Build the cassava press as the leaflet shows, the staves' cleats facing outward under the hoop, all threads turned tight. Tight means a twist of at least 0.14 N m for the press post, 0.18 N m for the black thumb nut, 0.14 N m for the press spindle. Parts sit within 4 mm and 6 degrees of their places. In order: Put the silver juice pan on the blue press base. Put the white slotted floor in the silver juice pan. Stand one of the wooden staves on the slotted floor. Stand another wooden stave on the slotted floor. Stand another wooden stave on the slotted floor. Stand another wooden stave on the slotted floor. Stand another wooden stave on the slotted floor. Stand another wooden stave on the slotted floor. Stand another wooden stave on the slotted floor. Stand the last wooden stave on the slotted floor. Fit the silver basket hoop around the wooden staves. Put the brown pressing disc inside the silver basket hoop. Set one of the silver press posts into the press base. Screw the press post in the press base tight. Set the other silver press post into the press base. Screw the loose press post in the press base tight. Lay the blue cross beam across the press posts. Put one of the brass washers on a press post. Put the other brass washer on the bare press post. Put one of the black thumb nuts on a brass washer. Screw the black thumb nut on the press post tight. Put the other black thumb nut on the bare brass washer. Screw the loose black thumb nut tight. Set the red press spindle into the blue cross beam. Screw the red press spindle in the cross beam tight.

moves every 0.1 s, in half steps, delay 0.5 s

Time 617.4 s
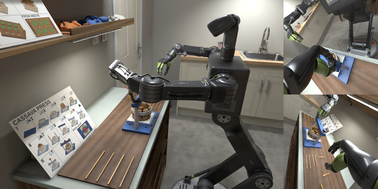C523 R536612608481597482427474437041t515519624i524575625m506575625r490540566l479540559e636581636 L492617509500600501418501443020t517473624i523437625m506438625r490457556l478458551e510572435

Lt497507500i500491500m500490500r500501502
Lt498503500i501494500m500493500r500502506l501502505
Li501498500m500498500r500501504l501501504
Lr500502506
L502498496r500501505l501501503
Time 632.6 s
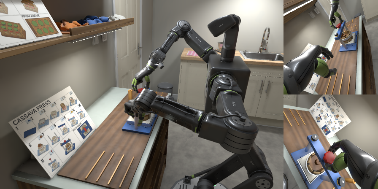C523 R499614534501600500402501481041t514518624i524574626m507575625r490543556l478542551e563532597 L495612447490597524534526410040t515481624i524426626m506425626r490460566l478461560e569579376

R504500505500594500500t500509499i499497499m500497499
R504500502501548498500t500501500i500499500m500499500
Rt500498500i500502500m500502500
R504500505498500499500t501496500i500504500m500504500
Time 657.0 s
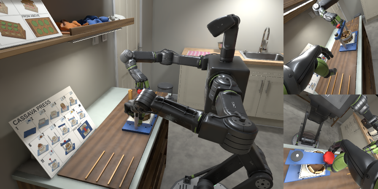C523 R499616533501600500577499436044t516516625i524575625m506575625r490540566l479539560e540576586 L495612447491597524534526410040t515481624i524426626m506425626r490460566l478461560e570579376

R502498501500542500500i499492499m500491498r500500497l501501497e516496538
R501500503500572500500r500500497
R501500503500596500500t501514498l500500498
R501500503499610502500r500500497l500500498
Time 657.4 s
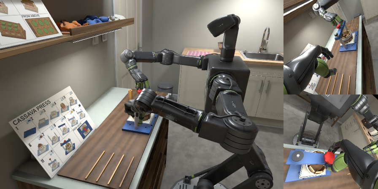C523 R499616534501600500577500436042t515518624i524575625m506575625r490540565l478539559e540576586 L495612448490597524534526410040t515481624i524426626m506425626r490460566l478461560e570579376

R500498504499614502500e555480581
R499498502499608502500r500501497l500501498
R499498502497598501500e546450547
R501498503497590501500
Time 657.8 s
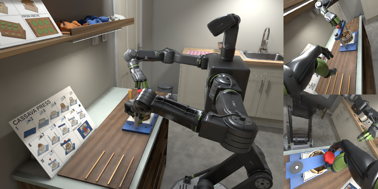C523 R499616534501600501548501412041t516519624i524574625m506575625r490540561l479540555e543576593 L495612448490597524534526410040t515481624i524426626m506425626r490460566l478461560e570579376

R501498503499584502500r500501499l500501498
R501498503499582502500
R501498503498582499500e502442483
R501500503498584499500r499501499
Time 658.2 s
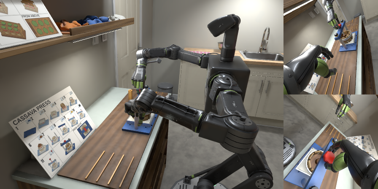C523 R499616533501600501470502405041t516518625i524574625m506574625r490541558l478540553e554573610 L495612448490597524534526410040t515481624i524426626m506425626r490460566l478461560e570579376

R501500503500586500500
R501500503500594500500e469464443
R501500503500606500500
R500500504500612500500t499515497e455470409
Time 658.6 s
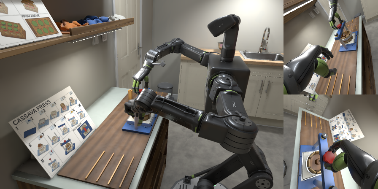C523 R499616534501600500420501440041t517518625i524574625m506574625r490542557l478541551e559562613 L495612448490597524534526410040t515481624i524426626m506425626r490460566l478461560e569579376

R500500504500614500500
R500500504500616500500
R503502504500614500500t500516497i499495499m500495498e461504407
R503500504500584500500t501508499i500498499m500498499
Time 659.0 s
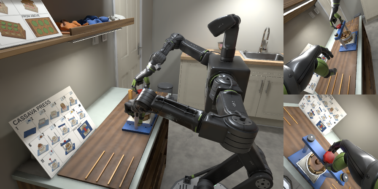C523 R499616534502600500400502503041t517518625i524574625m506573625r490542556l478541551e555552605 L495612448490597524534526410040t515481624i524426626m506425626r490460566l478461560e569579376

R503500504501540498500t501500500i500501500m500501500
R503500504499508497500t502498500i500503500m500502500
R504500502498496499500t502496500i500505500m500504500
R504500502500480500500t502495500i500509500m500508500r500499502l500499502
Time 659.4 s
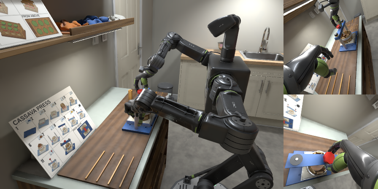C523 R499616534500600499443501582041t514516624i524572625m506572625r490542556l478541551e545548582 L495612447490597524534526410040t515481624i524426626m506425626r490460566l478461560e569579376

R503500499500458500500r500499504l500499503
R503498499500430500500t500499500r501497505l501498506
R504498500498406499500t500502500m500502500r500499506l500500504e531496570
R504496502498390499500l501500502
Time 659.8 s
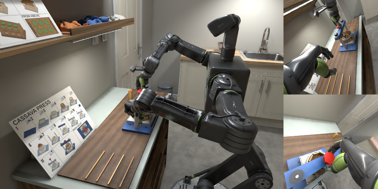C523 R499616534500600500458500591046t514513624i524574625m506574625r490542556l478541551e543549578 L495612448490597524534526410040t515481624i524426626m506425626r490460566l478461560e569579376

R504496502500388500500r500501503l500500502e543516590
R503498499499392502500t499501500r500500502
R503498499499396502500r500500502e541524569
R503498499500402500500l501500502e534518552
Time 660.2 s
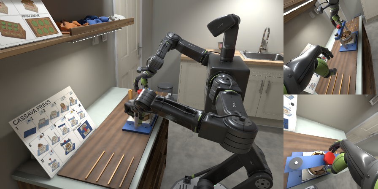C523 R499616534501600500426501568057t516510624i524582625m506581625r490540561l478540555e545549584 L495612447491597524534526410040t515481624i524426626m506425626r490460566l478461560e570579376

R502496501497414501500
R502496501497420501500
R501496503497422501500l500499501
R500498500500422500500e487574511
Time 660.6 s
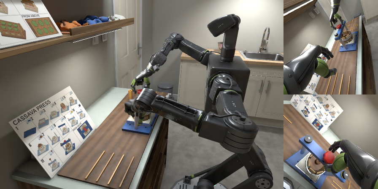C523 R499617534501600500400501493055t515512624i524582625m506582625r490540565l478540558e554551603 L495612448490597524534526410040t515481624i524426626m506425626r490460566l478461560e570579376

R502500501500422500500e474598498
R504500502500416500500e466608480
R504500502500404500500
R504500502500392500500
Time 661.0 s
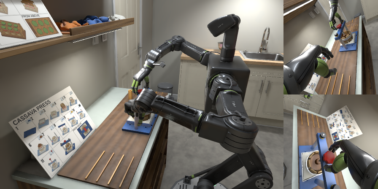C523 R499616534501600501424502435055t515512624i524582625m506582625r490540566l479540559e559557612 L495612448490597524534526410040t515481624i524426626m506425626r490460566l478461560e570579376

R503498499502388501500
R504498500502388501500t500505500i500495500m500495500
R504498500502388501500
R504498500502406501500t500505500i500495500m500495500e461472412 Le497502501
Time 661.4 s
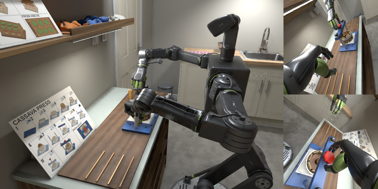C523 R499616534501600501475501403055t515512624i524582625m506582625r490540566l478539560e555575612 L495612448490597524534526410040t515481624i524426626m506425626r490460566l478461560e570579376

R504496502502452501500t500504500i500495500m500495500
Rt500499500m500495500e496478486
Ri500499500m500495500
Rt500504500i500499500m500499500
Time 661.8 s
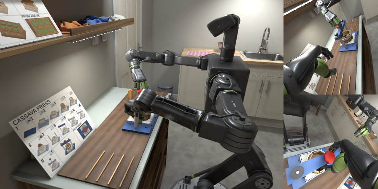C523 R499616534501600500554500416051t515514624i524579625m506580625r490540566l478539560e544581596 L495612447490597524534526410040t515481624i524426626m506425626r490460566l478461560e570579376

Rt501511499i499496500m500497499r500500498l501501498
Rt501516498i499493499m500494498r500500497
R501500503502514501500t502521496i499489498m500489497l501500497
R502498501500538500500t502529492i499485497m500485495r500500497l501500497
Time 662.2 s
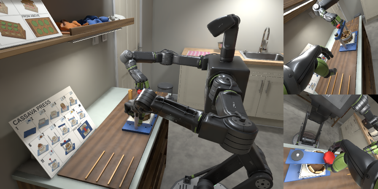C523 R499616533500600500578500437044t515516624i524575625m506575625r490540566l478539560e539577585 L495612447490597524534526410040t515481624i524426626m506425626r490460566l478461560e570579376

R501498503500566500500m500485495r500500497
R501498503500592500500t503531491i498482496m500483495l500500498e538506579
R501498503500608500500r500500497l500500498
R501498503497614501500l500500498e556488586
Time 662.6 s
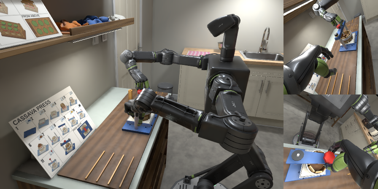C523 R499616534500600501577500436041t515519624i524575625m506575625r490540564l479540558e539576585 L495612448490597524534526410040t515481624i524426626m506425626r490460566l478461560e570579376

R501498503497610501500r500501497l500501498e555466572
R501498503497600501500e545446548
R499498502499594502500e538418527
R501498503499586502500i497483496r500501498l500501498e529410509
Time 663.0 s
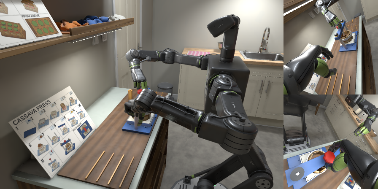C523 R499616534501600502533501406040t515520624i525574625m507574625r490540561l479539555e545577597 L495612448491597524534526410040t515481624i524426626m506425626r490460566l478461560e570580376

R501498503499578502500
R501498503498576499500
R501498503498580499500t502532490r499502499
R501498503500584500500
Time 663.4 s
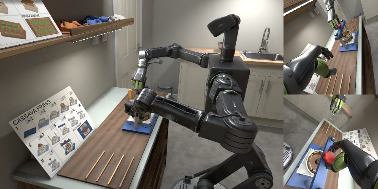C523 R499616534502600501457501410040t515519625i525574625m507574625r490541558l478540553e556571612 L495612448490597524534526410040t515481624i524426626m506425626r490460566l478461560e570579376

R501498503500588500500e477462449
R501500503499600502500
R500500504500608500500e459468415
R500500504500614500500
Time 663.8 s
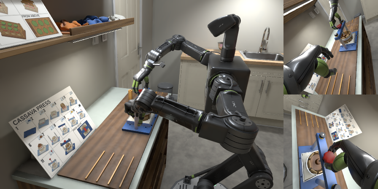C523 R499616534502600500414502449040t516519625i525573625m507573625r490542556l478541551e560555612 L495612447490597524534526410040t515481624i524426626m506425626r490460566l478461560e569579376

R500500504500616500500
R500500504500616500500e461500403
R500500504500602500500t503523495i498491498m499491497
R503500504501558498500t501506500i500498500m500498500
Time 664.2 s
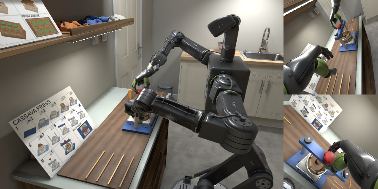C523 R499616534501600499403501525040t515518624i525573625m507573625r490543556l478541551e553546597 L495612447490597524534526410040t515481624i524426626m506425626r490460566l478461560e569580376

Rt502499500i500502500m500502500
R503500504500500500500t502497500i500504500m501504500
R503500504500488500500t502496500i500508500m500507500r500499501l500500501
R502500501500466500500t502495500i500509500m500508500r500498504l500500503
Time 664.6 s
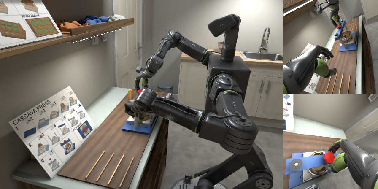C523 R499616534500600499445501583040t513517624i524572625m507572625r490543556l478541551e546545582 L495612447490597524534526410040t515481624i524426626m506425626r490460566l478461560e569579376

R503498499499442497500t501497500i500506500r500499503l500499503
R503498499499414497500t500499500r500499506l501498506e526492563
R504498500500396500500t500502500l501499503
R504496500499388502500r500500504l500500503
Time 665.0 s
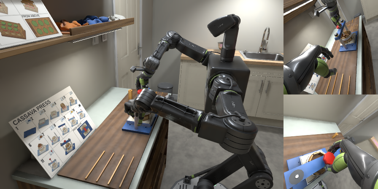C523 R499617534499600500457500590047t514513624i524574625m507575625r490543556l478541551e544546577 L495612448490597524534526410040t515481624i524426626m506425626r490460566l478461560e569579376

R504498500500390500500r500500502l500500502e542524592
R504498502500396500500r500500502
R503498499497402501500e536520560
R503496499497410501500r500500501l501500501
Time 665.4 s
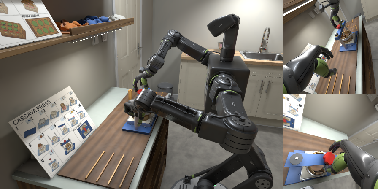C523 R498617534501600500419501558057t515510625i524582625m506582625r490541561l478540556e548545585 L495612448490597524534526410040t515481624i524426626m506425626r490460566l478461560e569579376

R502496501499420502500r500499501
R502498501497424501500
R500498500498424499500r500499501e492570520
R500498500500422500500e480598512
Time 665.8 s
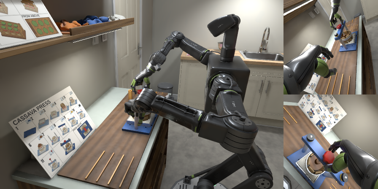C523 R499617534502600501401502484055t515511625i524582625m506582625r490541564l478539558e556549604 L495612448490597524534526410040t515481624i524426626m506425626r490460566l478461560e570579376

R504500502500420500500e472608497
R503500504500412500500e463600472 Le499500502
R504500502502400501500
R504500500502390501500
